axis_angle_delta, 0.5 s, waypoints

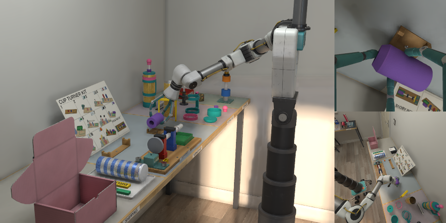R 682 -341 69, 47 -5 -88, 9 100 0, 58, tips 0 -32 198, 32 18 199, -32 19 199. Base. Camera -157 1979 869, 31 -90 -30, -95 -32 0

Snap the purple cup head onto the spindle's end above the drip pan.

position: -0.1 0.1 0.6; rotation: 0.85 0.50 0.17 0.2; gripper: 4.3; thumb: 0.0 1.8 -0.5; index: -2.7 -1.4 -0.7; middle: 2.6 -1.6 -0.8
base: 0.0 0.0 0.0
